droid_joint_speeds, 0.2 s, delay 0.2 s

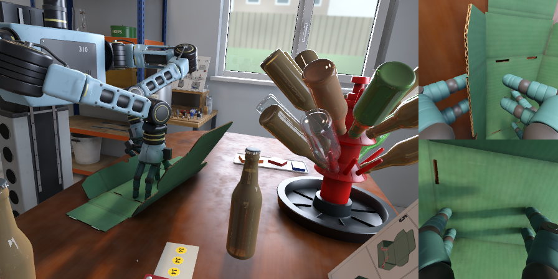R joints 87 17 -108 87 -92 71 153, 459 -27 765, 0 0 -100, -15 99 0, 108, tips 19 -62 131, 19 62 131, -19 62 131, -19 -62 131. L joints 96 31 -121 132 -127 72 111, 358 85 783, 35 1 -94, 94 0 35, 35, tips 19 25 110, 19 -26 110, -19 -26 110, -19 25 110. Torso joints 621. Base. Camera 907 -622 1136, -41 87 -29, 89 44 7

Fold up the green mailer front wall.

[-0.02, -0.01, -0.01, -0.02, -0.01, -0.02, -0.01, 0.06, 0.000, 0.000, 0.000, 0.000, 0.000, 0.000, 0.000, -0.005, 0.001, 0.000, 0.000, 0.000, -0.08, -0.10, 0.02, -0.62, 0.52, -0.21, -0.64, 0.70, 0.000, 0.000, 0.000, 0.000, 0.007, 0.000, 0.000, 0.000, 0.000, 0.000, 0.000, 0.000, 0.011, 0.000, 0.000, 0.00]
